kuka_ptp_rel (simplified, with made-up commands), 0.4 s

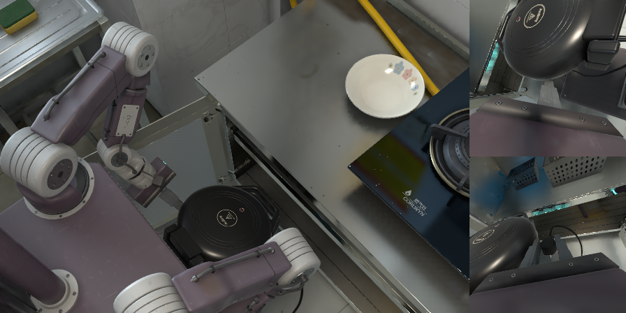R joints 8 109 132 159 109 -11, 310 -133 359, 75 24 -62, 16 -97 -17, 34. L joints 18 80 142 149 54 -84, 266 141 367, 25 -35 -90, -97 -9 -23, 0. Torso joints 521. Camera 81 -485 1729, 25 41 -88, 77 -63 -8

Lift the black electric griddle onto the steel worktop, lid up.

R: PTP_REL {A1 -0.26, A2 -0.54, A3 0.88, A4 0.14, A5 0.40, A6 0.06}
R: GRIP(25.0)
L: PTP_REL {A1 0.02, A2 -0.82, A3 0.73, A4 -0.04, A5 -0.09, A6 0.06}
SET_torso({t1 33.8})
